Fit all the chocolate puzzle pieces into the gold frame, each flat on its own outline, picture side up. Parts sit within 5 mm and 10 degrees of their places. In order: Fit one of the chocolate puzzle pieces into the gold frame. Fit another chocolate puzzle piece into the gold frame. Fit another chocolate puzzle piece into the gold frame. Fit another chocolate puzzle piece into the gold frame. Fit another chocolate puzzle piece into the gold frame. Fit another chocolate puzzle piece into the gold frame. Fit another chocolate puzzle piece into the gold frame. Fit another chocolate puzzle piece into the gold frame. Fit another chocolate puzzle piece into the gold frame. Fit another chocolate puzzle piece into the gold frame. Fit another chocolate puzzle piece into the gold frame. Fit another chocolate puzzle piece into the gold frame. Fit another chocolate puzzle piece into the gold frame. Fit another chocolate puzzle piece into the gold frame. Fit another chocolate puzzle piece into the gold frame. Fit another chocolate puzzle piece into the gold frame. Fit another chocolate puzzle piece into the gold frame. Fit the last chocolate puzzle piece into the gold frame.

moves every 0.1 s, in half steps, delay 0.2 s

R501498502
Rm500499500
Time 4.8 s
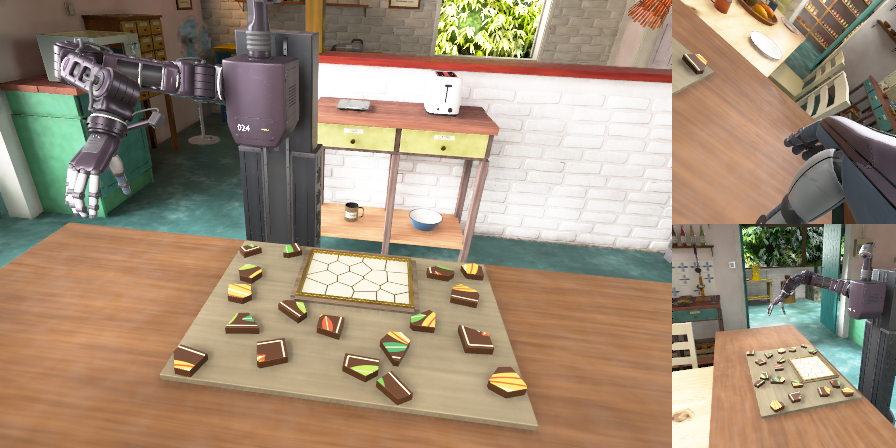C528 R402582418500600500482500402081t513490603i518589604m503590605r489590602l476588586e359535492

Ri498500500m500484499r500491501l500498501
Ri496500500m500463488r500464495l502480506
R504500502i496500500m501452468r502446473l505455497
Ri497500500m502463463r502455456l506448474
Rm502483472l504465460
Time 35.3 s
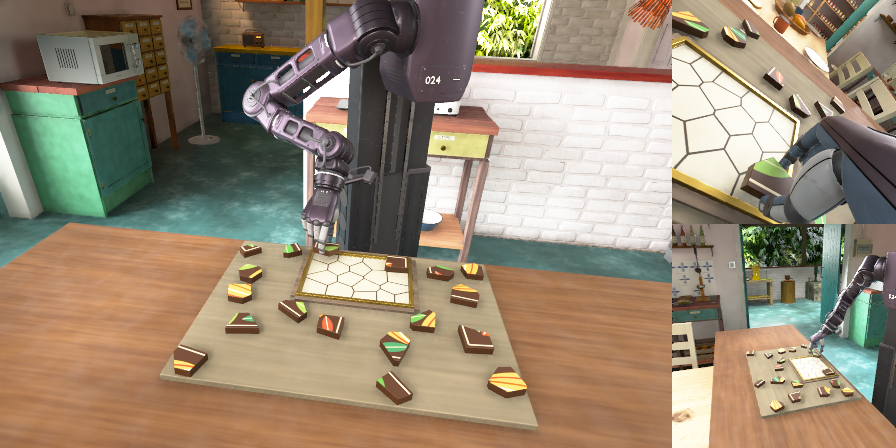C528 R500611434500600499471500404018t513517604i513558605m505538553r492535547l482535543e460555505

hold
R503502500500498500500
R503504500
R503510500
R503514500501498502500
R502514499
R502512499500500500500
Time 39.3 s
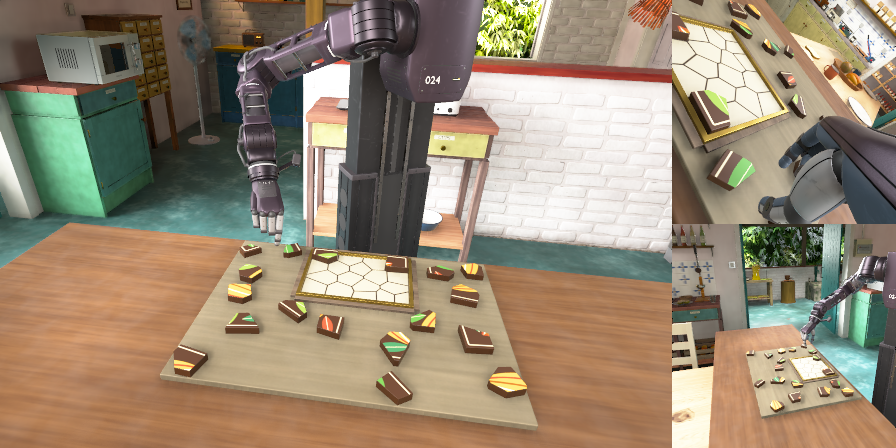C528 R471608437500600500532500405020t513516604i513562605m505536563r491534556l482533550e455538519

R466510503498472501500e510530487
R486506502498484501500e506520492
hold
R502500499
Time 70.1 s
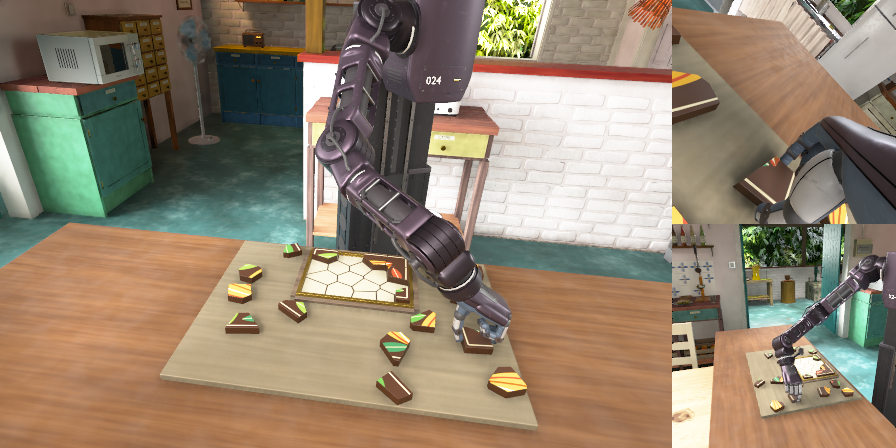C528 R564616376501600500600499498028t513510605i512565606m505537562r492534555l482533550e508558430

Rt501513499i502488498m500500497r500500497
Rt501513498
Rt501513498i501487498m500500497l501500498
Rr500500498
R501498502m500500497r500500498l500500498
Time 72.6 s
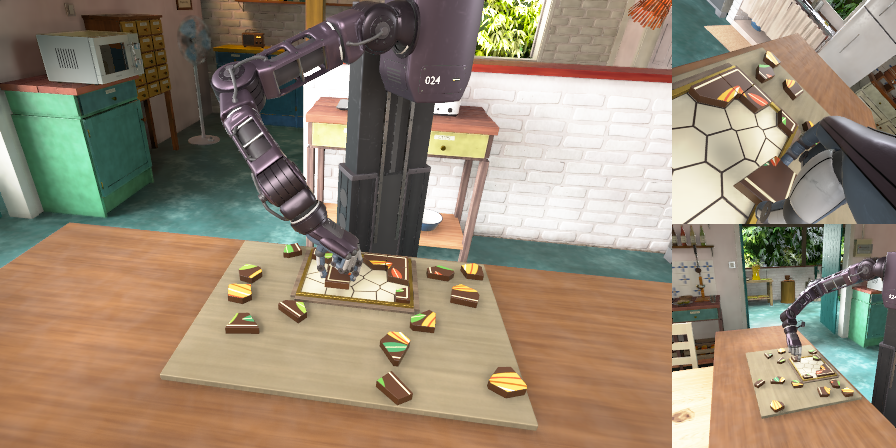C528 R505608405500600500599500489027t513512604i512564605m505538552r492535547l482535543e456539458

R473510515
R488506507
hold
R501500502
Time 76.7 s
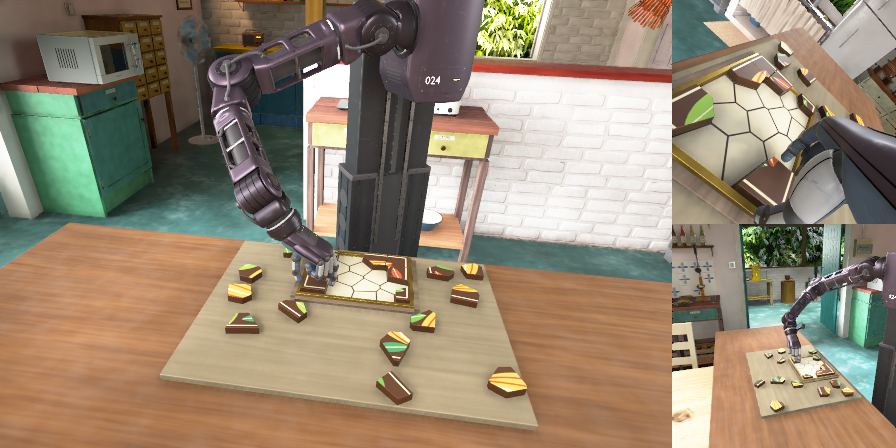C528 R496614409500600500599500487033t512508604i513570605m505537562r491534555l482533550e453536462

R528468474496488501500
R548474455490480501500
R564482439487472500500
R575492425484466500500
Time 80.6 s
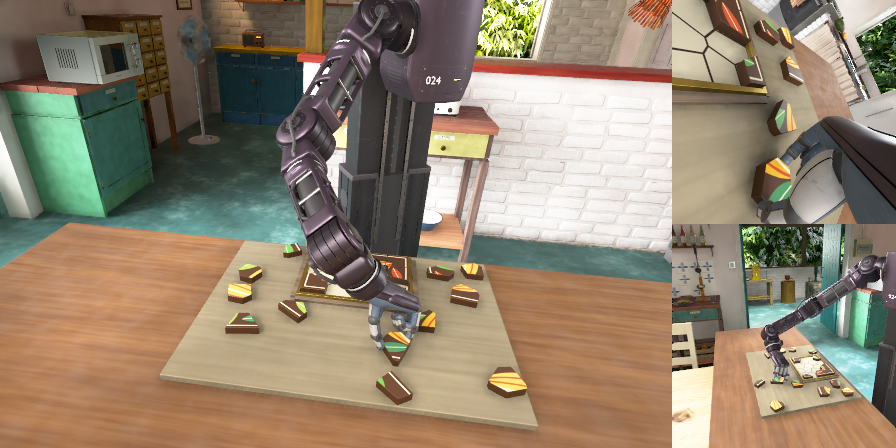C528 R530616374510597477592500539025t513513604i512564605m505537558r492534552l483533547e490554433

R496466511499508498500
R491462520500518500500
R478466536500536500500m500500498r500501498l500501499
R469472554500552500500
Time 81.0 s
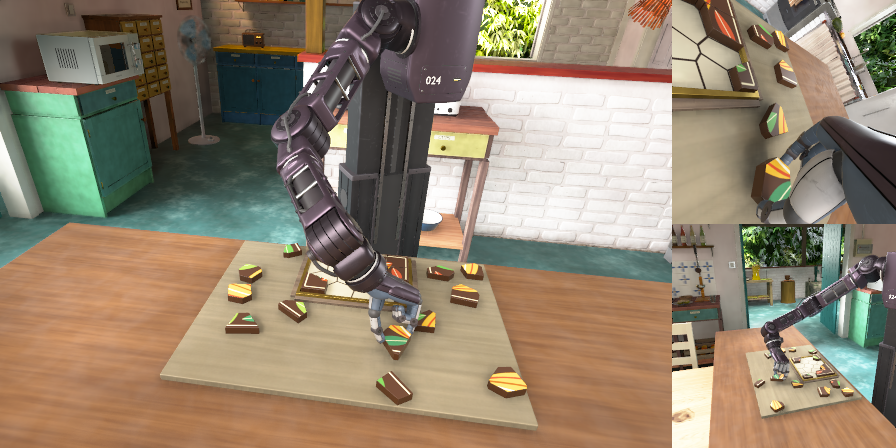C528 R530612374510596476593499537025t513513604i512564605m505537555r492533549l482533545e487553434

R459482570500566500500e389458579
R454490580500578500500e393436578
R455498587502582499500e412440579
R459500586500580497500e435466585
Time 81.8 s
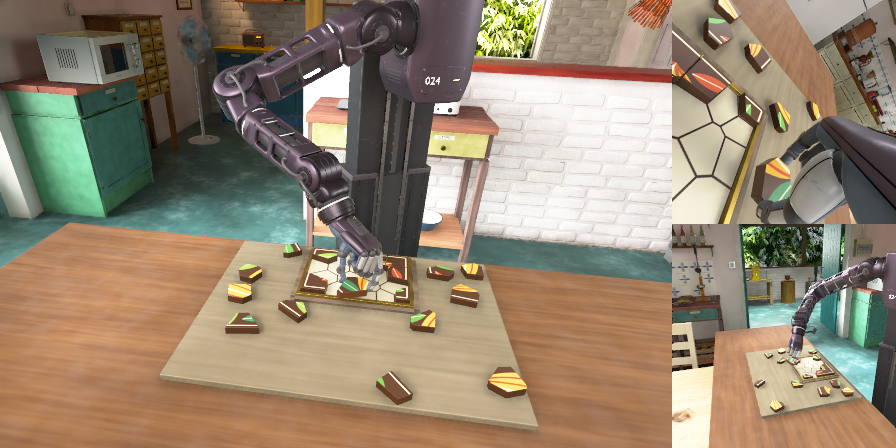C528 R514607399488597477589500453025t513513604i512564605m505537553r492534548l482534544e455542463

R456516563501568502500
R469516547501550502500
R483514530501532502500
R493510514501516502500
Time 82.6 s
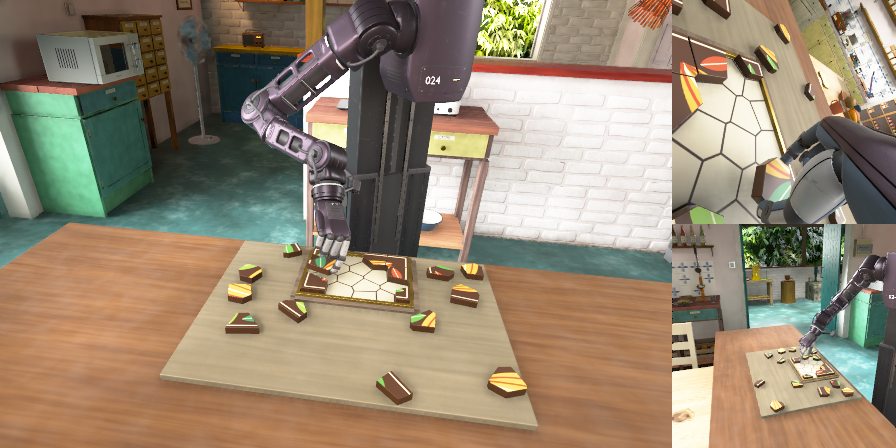C528 R502610418477597489541499409026t512513604i512564605m505538552r492535547l482535543e461559496

R503500500
hold
hold
R504502499
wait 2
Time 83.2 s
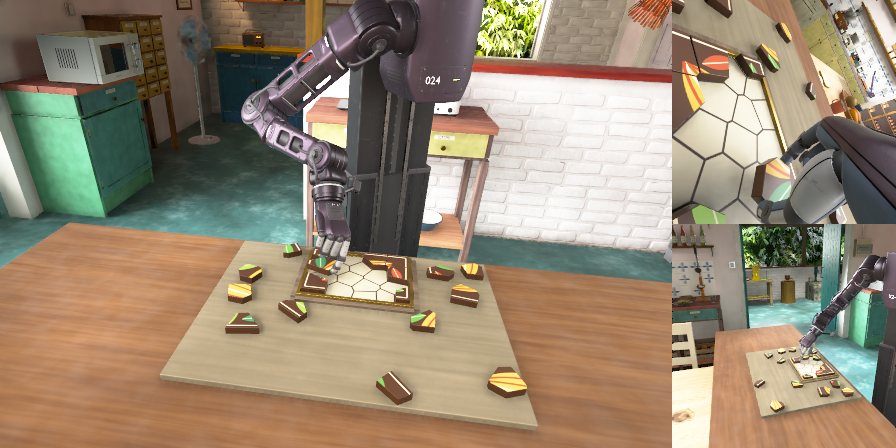C528 R502610418477597489541500409026t512513604i512564605m505538552r492535547l482535543e461559496

hold
R502502499
R502504499500498500500
R503510500
R503514500
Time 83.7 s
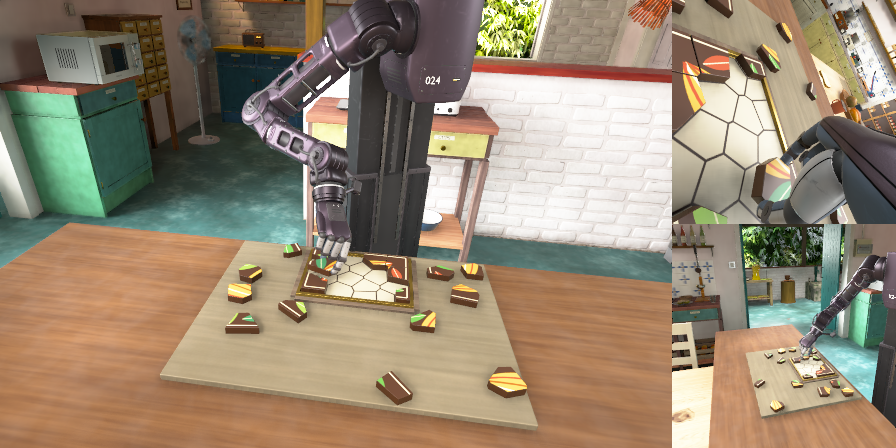C528 R502611418477597489541500409026t512513604i512564605m505538552r492535547l482535543e461559495

R503516500
R502514499
R500510497
R499508496
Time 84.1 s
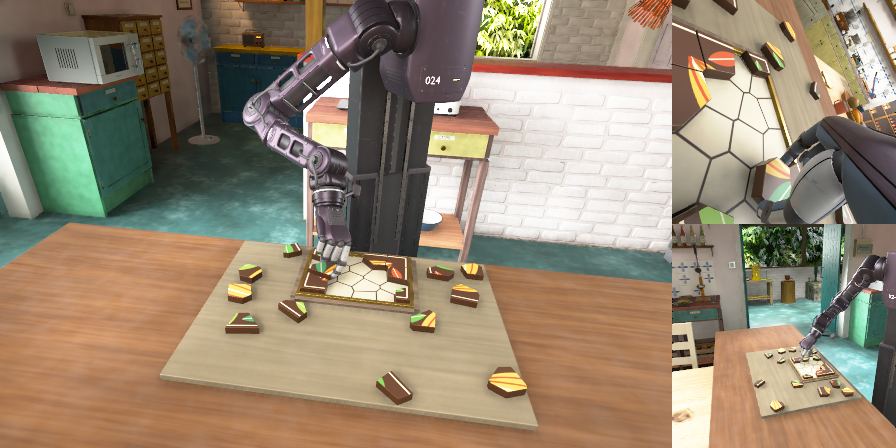C528 R503613418477597489542500409026t512513604i512564605m505538552r492535547l482535543e462560496

hold
R500502500t499509499i501491499r500501500
R501502502t500503500i501497500
Rt500499500i500501500r500499500
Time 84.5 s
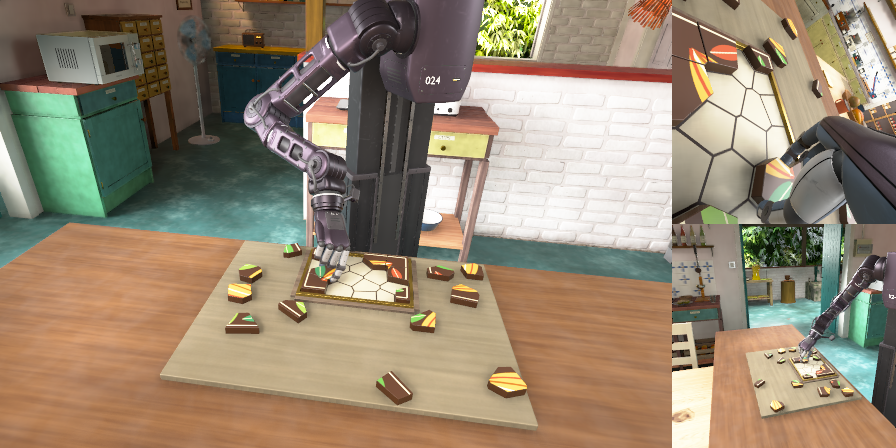C528 R502615417477597489542500409026t512513604i512564605m505538552r492535547l482535543e462560495

Rt501497500i500503500r500499500
Rt501497500i500503500
hold
Ri500502500m500499502r500500501l500500501
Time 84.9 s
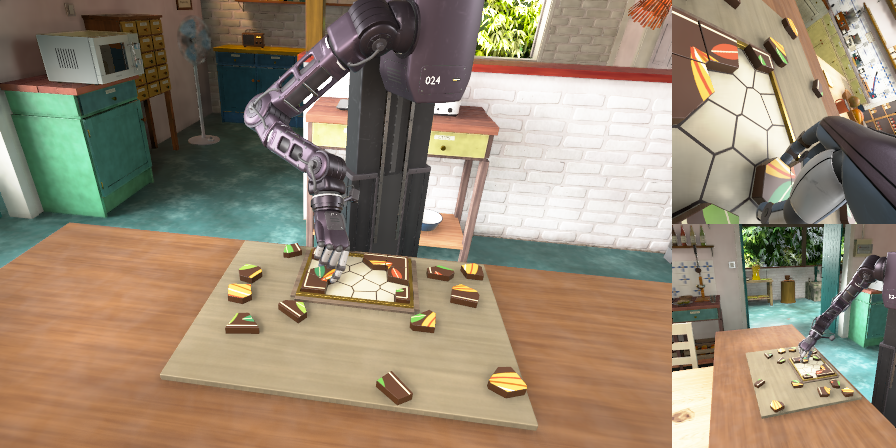C528 R502615417477597489542500409028t512511604i513566605m505538552r492535547l482535543e462560496

Rt500499500m500499506r500499505l500499503
Rm500498506r500500504l501498505
Ri500501500m500499506r500499503
Rm500500505r500501503l500500503
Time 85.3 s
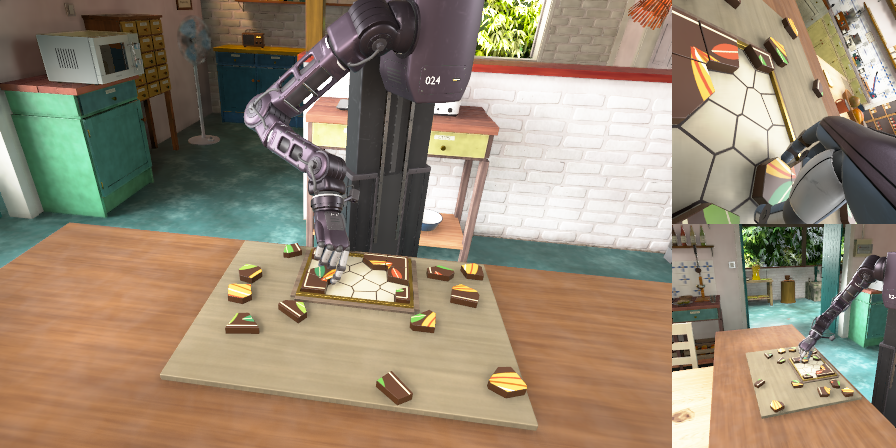C528 R502615417477597489542500409031t513509604i513569605m505537556r492534550l482534544e462561496

Rr500500503l500500502
hold
Rl500500501
R502496499r500500502l500500501
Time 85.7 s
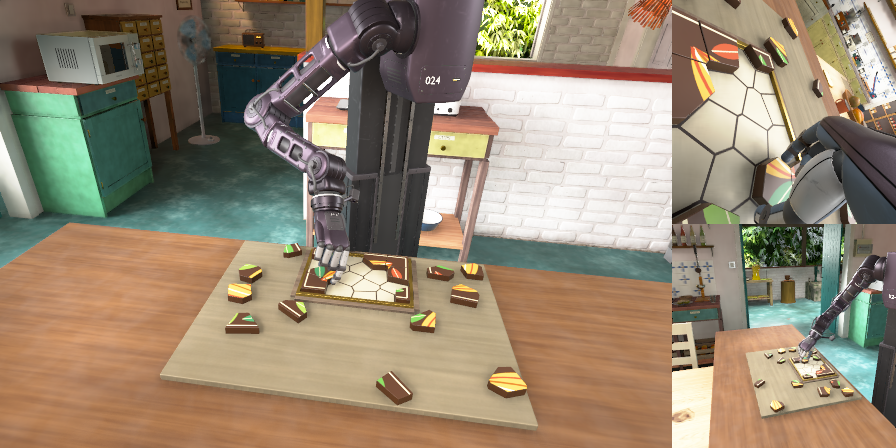C528 R502615417477597489542500409032t513509604i513570605m505537562r492534554l482533549e462561496

R503490500
R503480500
R503468500
R502458499
R502454499
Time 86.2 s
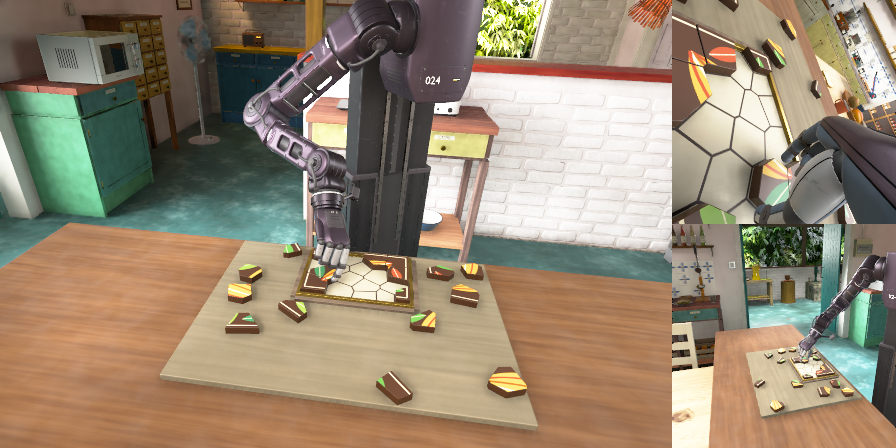C528 R502614417477597489542500409032t513509604i513570605m505537562r492534555l482533550e462560496

R503460500
R503472500
R502484499
hold
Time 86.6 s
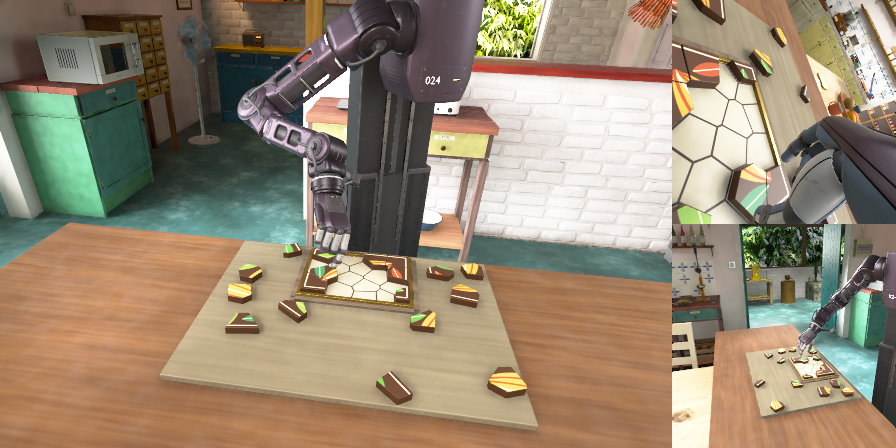C528 R502605417477597489542500409032t513509604i513570605m505537562r492534556l482533550e459556494

R503498500
hold
hold
B501501501
R502500499 B505508509
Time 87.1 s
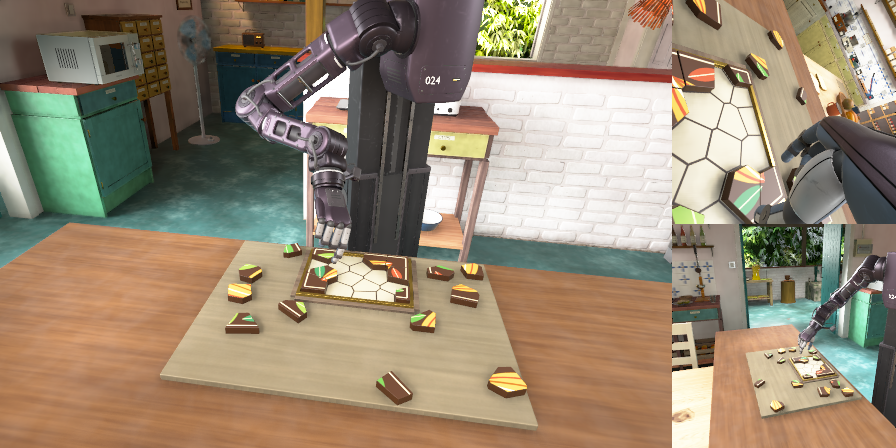C528 R502603417477597489542500409032t513509604i513570605m505537562r492534556l482533550e458556494

B513520524
B522534541
B528543551
B530546554
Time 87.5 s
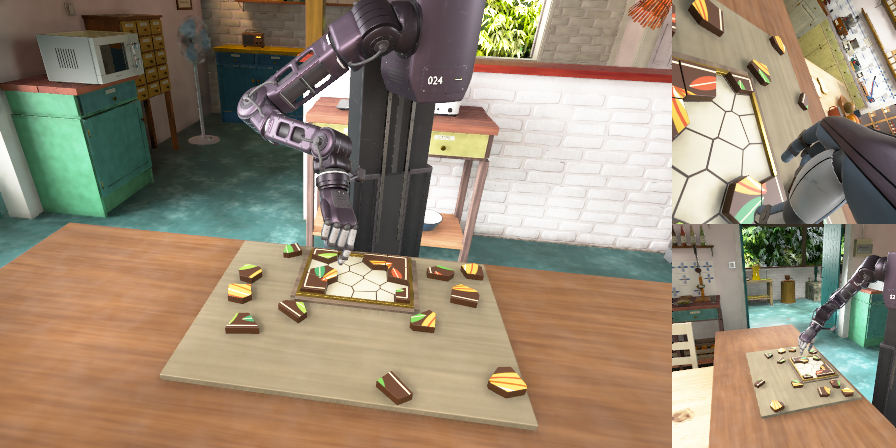C528 R507603416478597488544499410032t513509604i513570605m505537562r492534556l482533550e463556490

B526541548
B519529535
B510514518
B507508511
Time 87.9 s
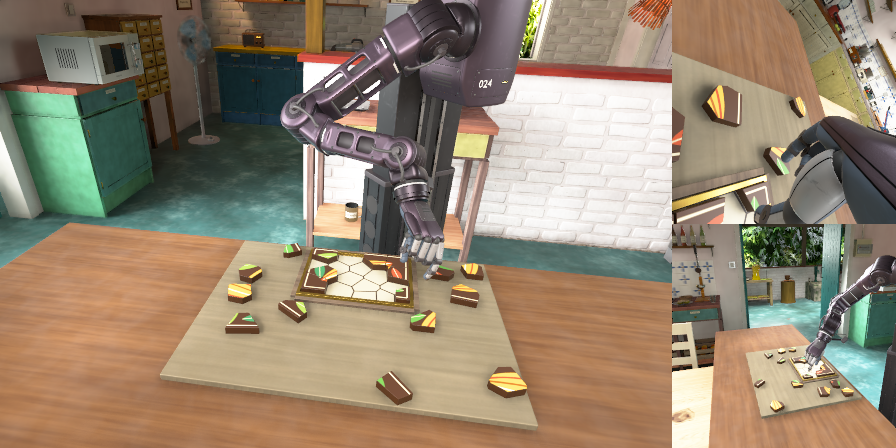C528 R546603406479597485557500418032t513509604i513570605m505537562r492534556l482533550e489556474

B514513519
B526525535
B535534547
B538539551
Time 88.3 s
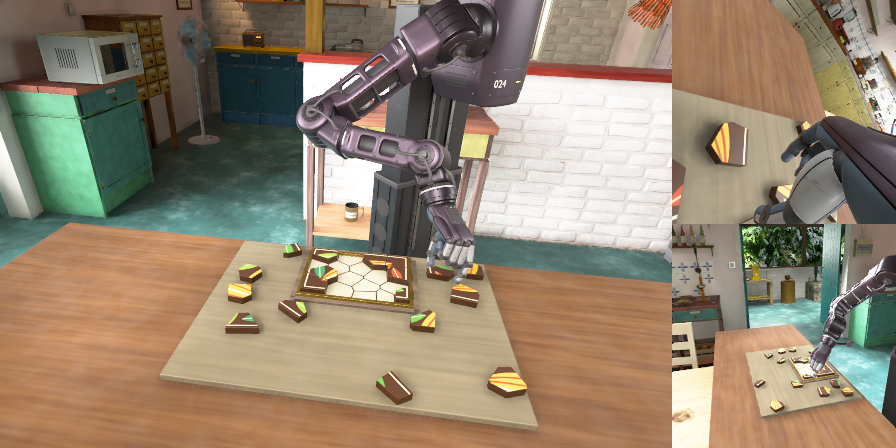C528 R556603404481597484561499421032t513509604i513570605m505537562r492534556l482533550e499555469

B536536547
B528527537
B516515522
hold
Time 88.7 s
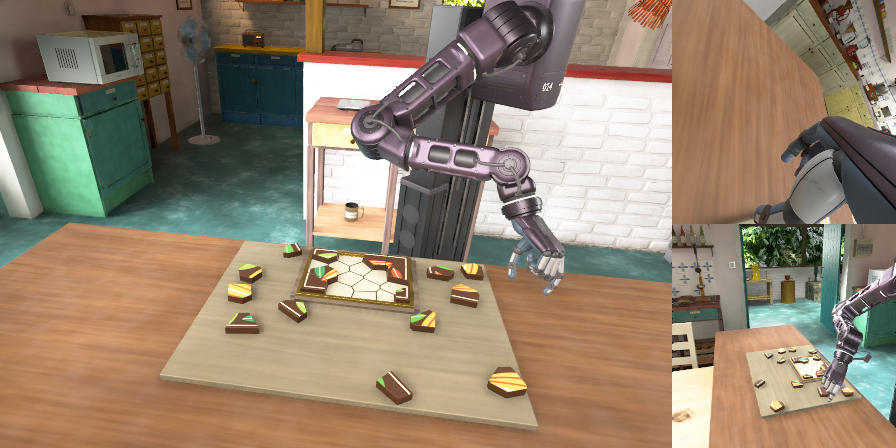C528 R595603398482597482571500430032t513509604i513570605m505537562r492534556l482533550e526556454

hold
hold
hold
hold
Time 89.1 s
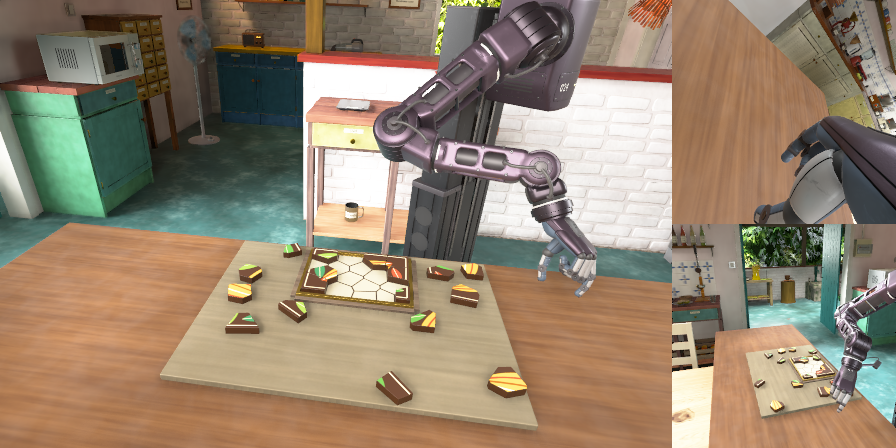C528 R603603397483597481574500433032t513509604i513570605m505537562r492534556l482533550e534555451

hold
hold
hold
R496500498
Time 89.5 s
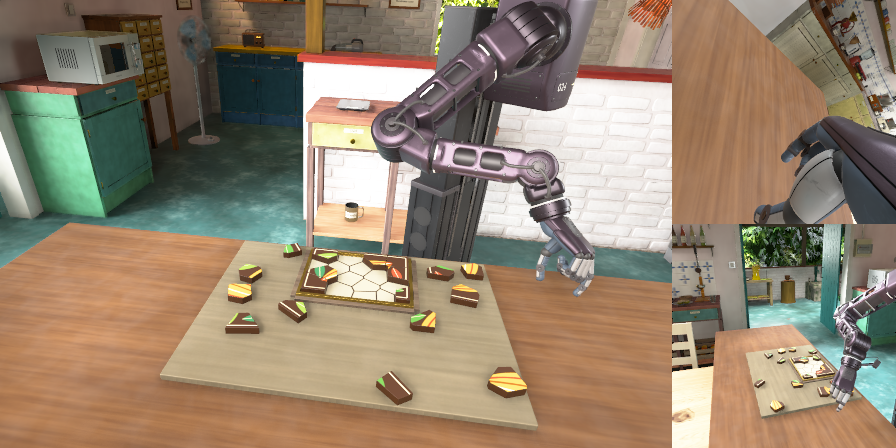C528 R604603397483597481574500433032t513509604i513570605m505537562r492534556l482533550e534556451

R489500493t500499500i500501500
R476498484502502499500
R460498474503504497500
R439498465505506496500
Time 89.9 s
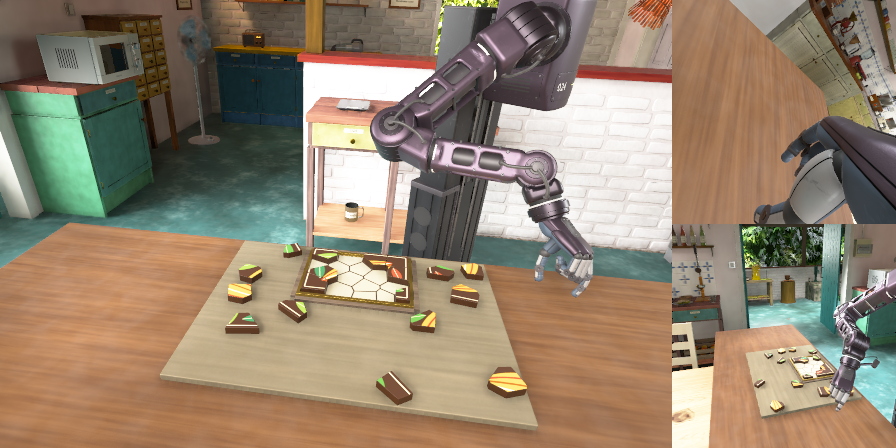C528 R602603397483597481574500433032t513509604i513570605m505537562r492534556l482533550e533555451

R422496453506508495500
R406492443508508494500e470450507
R395490436508510494500e481474518
R383488428506512492500e492498522
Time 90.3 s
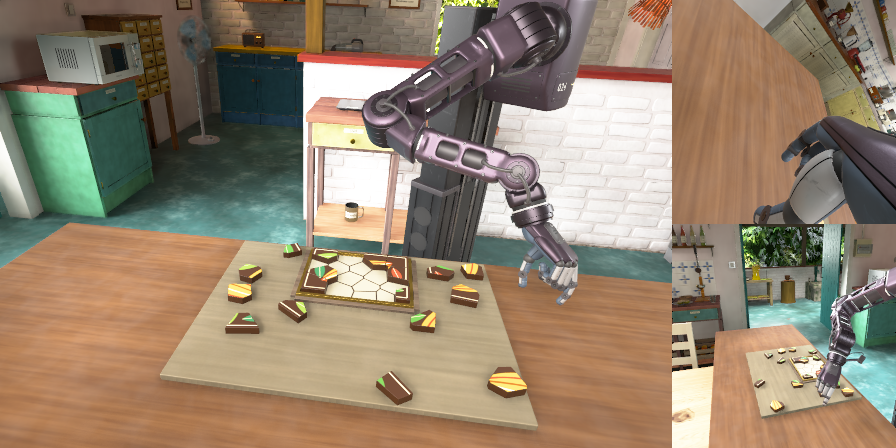C528 R591603390485598485571500430033t513508604i513571605m505537562r492534556l482533550e528547451

R375482425506512492500e503514513
R372478424506512492500e508510494
R376476426508510491500e507494471
R379474426508510491500
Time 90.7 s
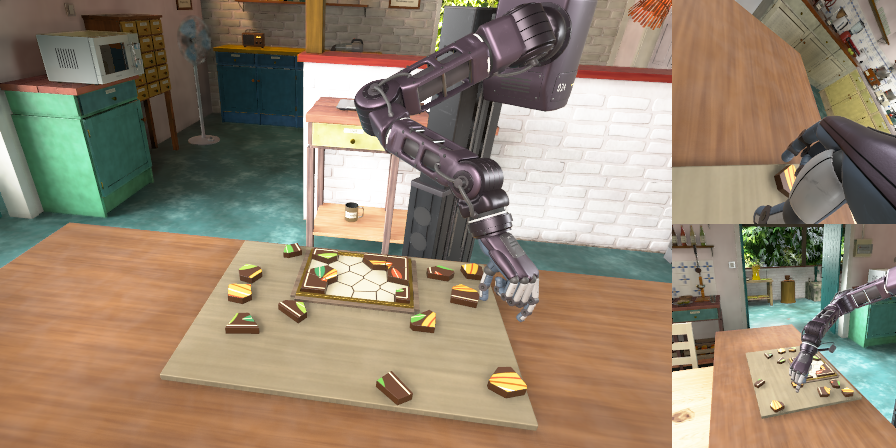C528 R568601376490599491566500425033t513508604i513571605m505537562r492534556l482533550e525544454

R388472431506510492500
R400472440506510495500
R415474448505508496500
R430478457503506497500
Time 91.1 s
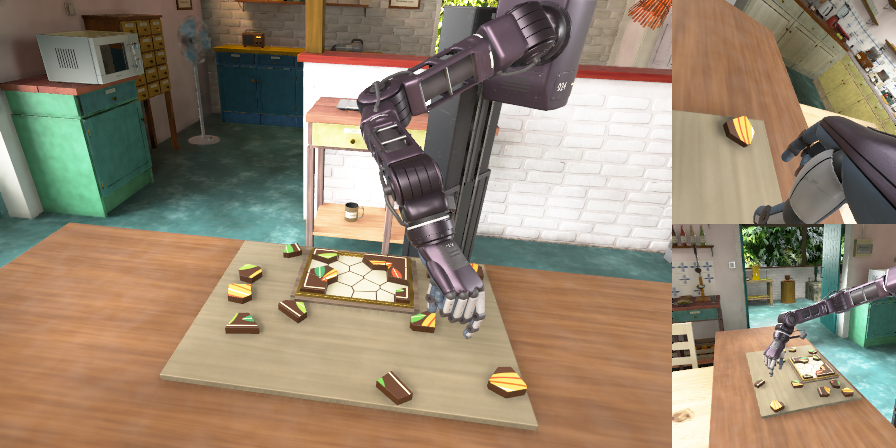C528 R544596362496600497560499420033t513508604i513571605m505537562r492534556l482533550e527542446

R448484468503504497500
R468488480
R481492490502502499500
R493496498
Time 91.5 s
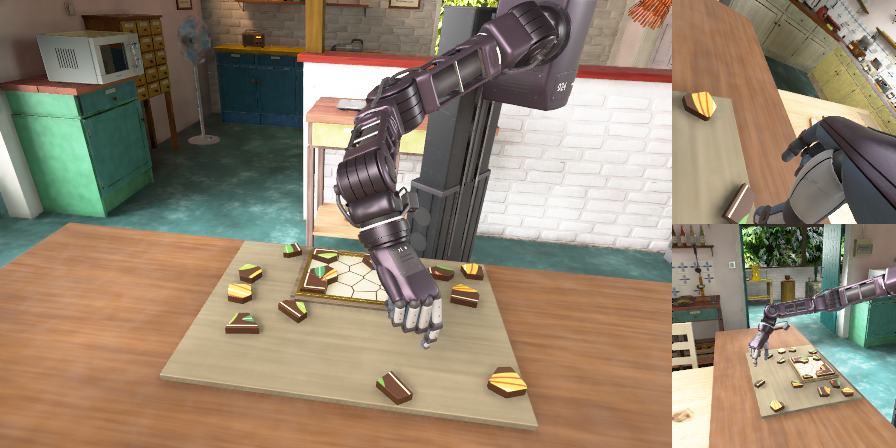C528 R529591353500600499557500418033t513508604i513571605m505537562r492534556l482533550e530538435

hold
hold
hold
R503502500
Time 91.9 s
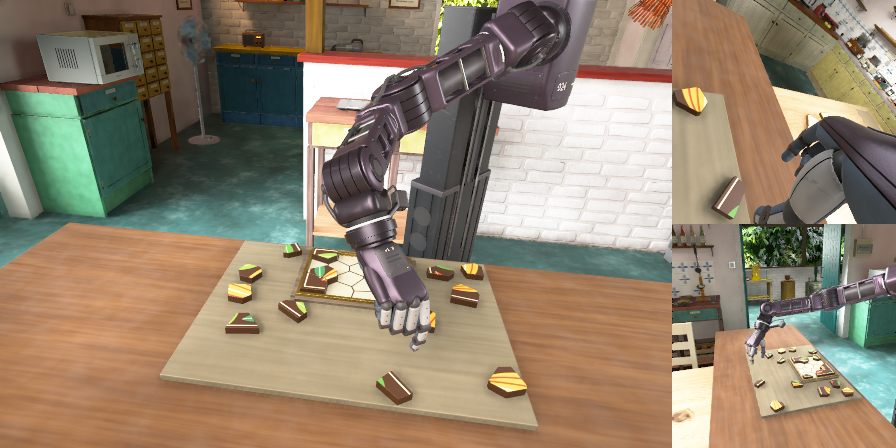C528 R526590352501600500556500417033t513508604i513571605m505537562r492534556l482533550e532537432

R503514500e500514497
R504532502e499532498
R503548503e500548500
R501556502e505552496
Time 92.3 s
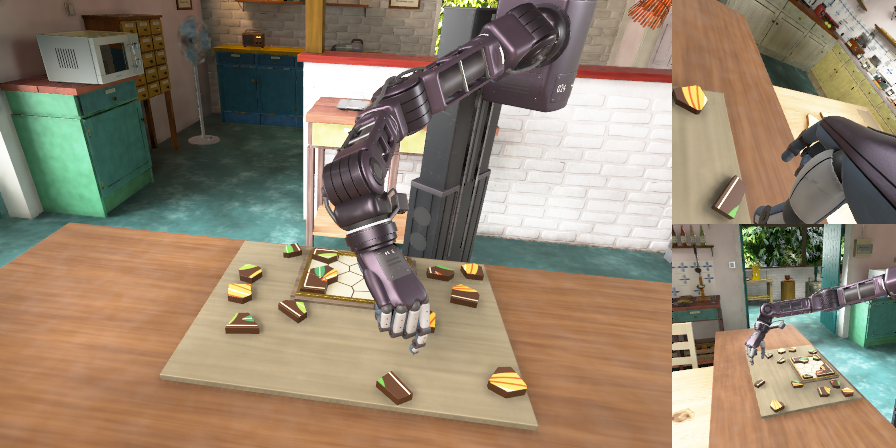C528 R526593352501600500556500417033t513508604i513571605m505537562r492534556l482533550e532538431

R503560500e506554495
R504554502e505552496
R504546502e503550497
R503540503e500546500
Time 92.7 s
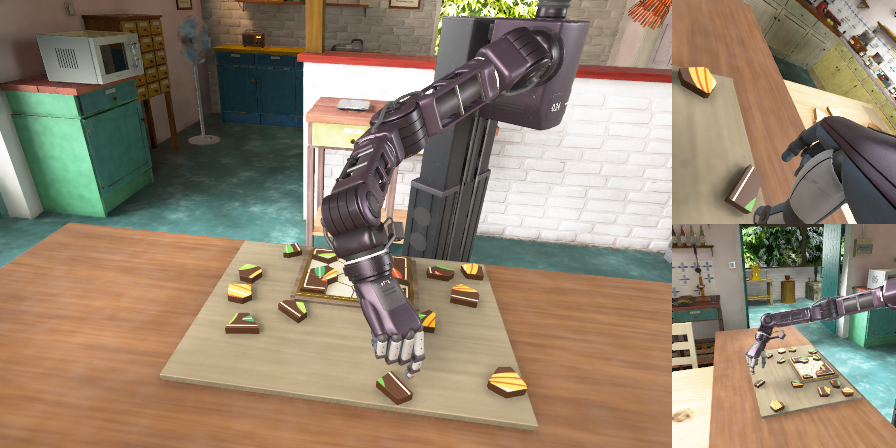C528 R526604351501600500556500417033t513508604i513571605m505537562r492534556l482533550e532548431

R503532503e497542500
hold
R503502500
hold
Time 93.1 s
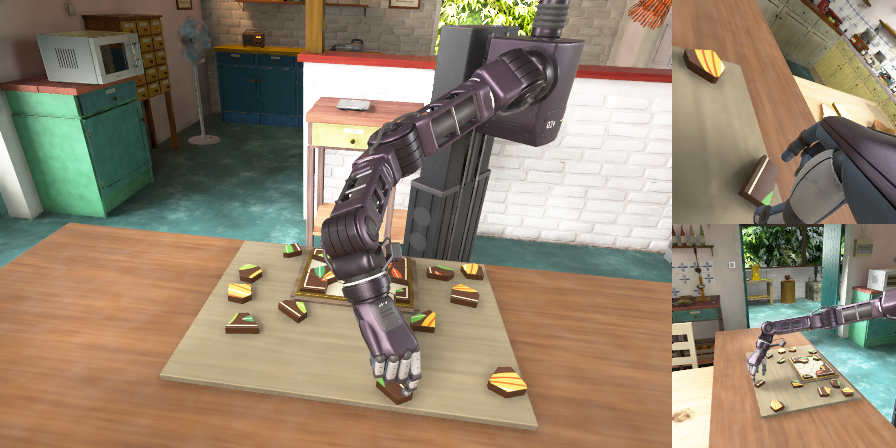C528 R526612352501600500556500417033t513508604i513571605m505537562r492534556l482533550e532557432

hold
hold
R507502502500500503500
R510504502
R511508501
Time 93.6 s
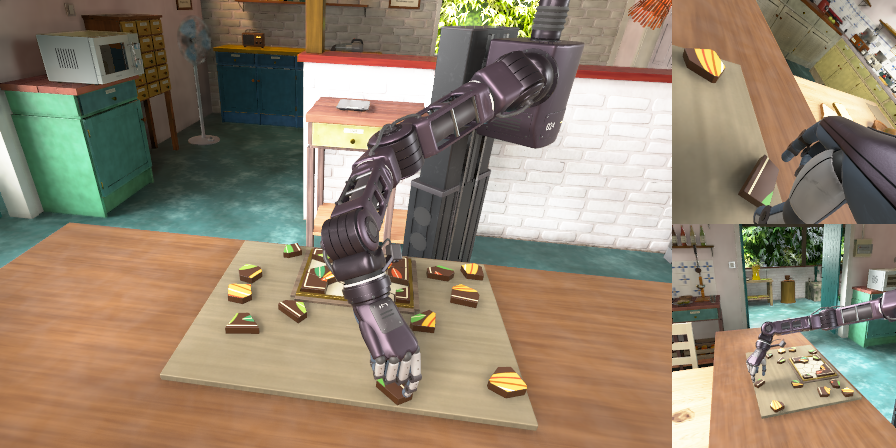C528 R526612351501600500556500417033t513508604i513571605m505537562r492534556l482533550e532558431

R510512499
R508516501
R504518502t500506500i500495500
R503514503
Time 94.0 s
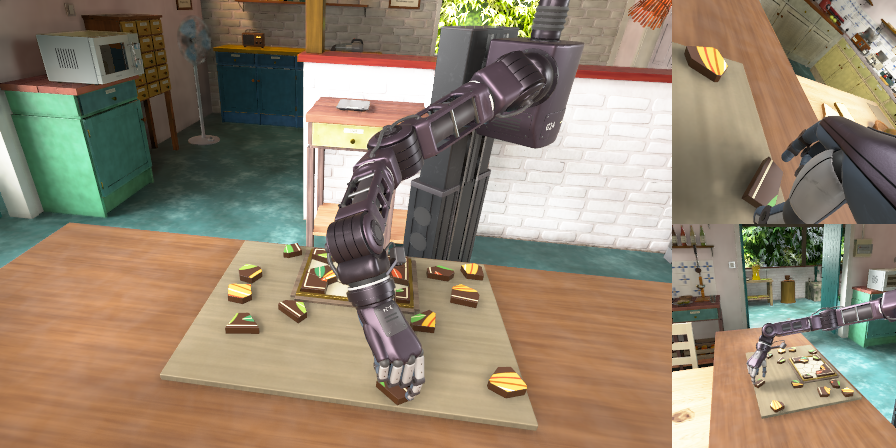C528 R527613351499600500556500417033t513508604i513571605m505537562r492534556l482533550e532559432

R504508502i500495500
R504502502t500504500i500495500
Rt500503500i500497500
R501500502t501507499i501493499m500500499r500500498l501500499
